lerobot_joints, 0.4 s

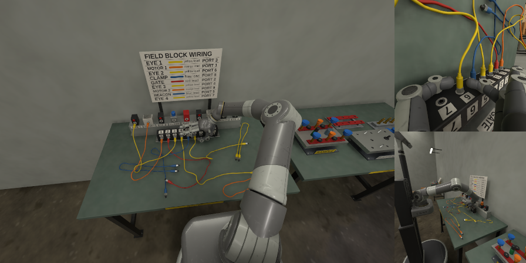R joints 37 67 45 80 -22 63 -109, 677 73 37, -7 62 -78, 11 78 62, 24, tips 0 -25 158, 30 114 166, 0 23 160, -30 119 162. Torso joints 796. Base. Head -8 47. Camera 19 146 815, 67 -9 -73, -14 -99 0
{"j1.pos": 36.7, "j2.pos": 67.0, "j3.pos": 45.3, "j4.pos": 80.1, "j5.pos": -21.9, "j6.pos": 63.4, "j7.pos": -109.1, "grip.pos": 16, "thumb_x.pos": 0.0, "thumb_y.pos": -24.8, "thumb_z.pos": 158.0, "index_x.pos": 30.3, "index_y.pos": 113.8, "index_z.pos": 166.2, "middle_x.pos": 0.0, "middle_y.pos": 22.6, "middle_z.pos": 160.1, "ring_x.pos": -30.3, "ring_y.pos": 119.1, "ring_z.pos": 161.9, "t1.pos": 796.4, "forward.pos": 0.0, "left.pos": 0.0, "turn_left.pos": 0.0, "pan.pos": -7.9, "tilt.pos": 47.1}

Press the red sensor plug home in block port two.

{"j1.pos": 37.1, "j2.pos": 66.7, "j3.pos": 45.4, "j4.pos": 80.7, "j5.pos": -21.8, "j6.pos": 63.3, "j7.pos": -109.1, "grip.pos": 16, "thumb_x.pos": 0.0, "thumb_y.pos": -24.4, "thumb_z.pos": 158.2, "index_x.pos": 30.3, "index_y.pos": 124.8, "index_z.pos": 157.6, "middle_x.pos": 0.0, "middle_y.pos": 23.2, "middle_z.pos": 159.9, "ring_x.pos": -30.3, "ring_y.pos": 124.5, "ring_z.pos": 157.0, "t1.pos": 796.5, "forward.pos": 0.0, "left.pos": 0.0, "turn_left.pos": 0.0, "pan.pos": -7.9, "tilt.pos": 47.1}
